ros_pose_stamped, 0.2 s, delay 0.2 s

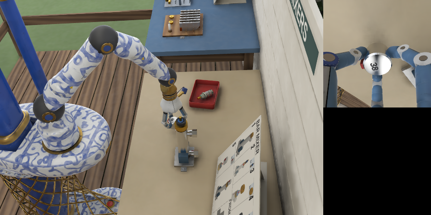R 441 256 63, 1 1 -100, 55 -84 0, 37, tips 0 -26 145, 23 14 145, -23 14 145. Base. Camera 800 -828 1227, -26 68 -68, 96 25 -11
pose: {position: {x: 0.4408, y: 0.2555, z: 0.0628}, orientation: {x: -0.958, y: -0.285, z: -0.006, w: 0.001}}
gripper: {position: 0.0368}
thumb: {thumb_x: 0.0000, thumb_y: -0.0258, thumb_z: 0.1453}
index: {index_x: 0.0231, index_y: 0.0135, index_z: 0.1454}
middle: {middle_x: -0.0229, middle_y: 0.0135, middle_z: 0.1450}
base: {forward: 0.0000, left: 0.0000, turn_left: 0.000}

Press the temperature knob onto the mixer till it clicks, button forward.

pose: {position: {x: 0.4399, y: 0.2551, z: 0.1742}, orientation: {x: -0.943, y: -0.333, z: -0.005, w: 0.000}}
gripper: {position: 0.0218}
thumb: {thumb_x: 0.0000, thumb_y: 0.0000, thumb_z: 0.1324}
index: {index_x: -0.0087, index_y: -0.0054, index_z: 0.1247}
middle: {middle_x: 0.0085, middle_y: -0.0054, middle_z: 0.1249}
base: {forward: 0.0001, left: 0.0001, turn_left: 0.000}
